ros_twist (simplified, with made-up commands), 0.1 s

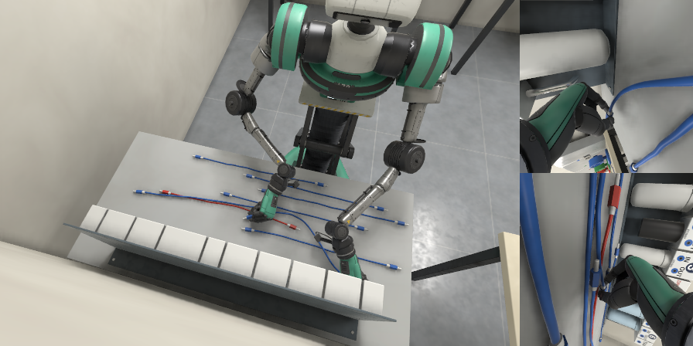R 508 -208 14, 34 -74 -59, 90 43 -2, 2, tips 15 34 124, 17 57 126, 7 44 67, -10 40 59, -21 40 53. L 639 218 35, 5 80 -59, -99 9 4, 2, tips 15 -35 124, 16 -59 126, 7 -45 63, -11 -43 56, -22 -42 51. Base. Camera 811 -65 1022, -43 -14 -89, -27 96 -2

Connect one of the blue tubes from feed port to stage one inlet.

right_twist: {linear: {x: -0.005, y: 0.004, z: 0.043}, angular: {x: 0.00, y: 0.00, z: 0.00}}
right_gripper: {position: 0.000}
right_thumb: {thumb_x: 0.000, thumb_y: 0.012, thumb_z: -0.010}
right_index: {index_x: 0.003, index_y: -0.020, index_z: -0.008}
right_middle: {middle_x: 0.000, middle_y: 0.000, middle_z: -0.014}
right_ring: {ring_x: 0.000, ring_y: 0.000, ring_z: 0.000}
right_little: {little_x: 0.000, little_y: 0.000, little_z: 0.000}
left_twist: {linear: {x: -0.011, y: 0.000, z: 0.021}, angular: {x: 0.00, y: 0.00, z: 0.00}}
left_gripper: {position: 0.000}
left_thumb: {thumb_x: 0.000, thumb_y: 0.000, thumb_z: 0.000}
left_index: {index_x: 0.000, index_y: 0.000, index_z: 0.000}
left_middle: {middle_x: 0.000, middle_y: 0.000, middle_z: 0.000}
left_ring: {ring_x: 0.000, ring_y: 0.000, ring_z: 0.000}
left_little: {little_x: 0.000, little_y: 0.000, little_z: 0.000}
cmd_vel: {linear: {x: 0.000, y: 0.000}, angular: {z: 0.00}}
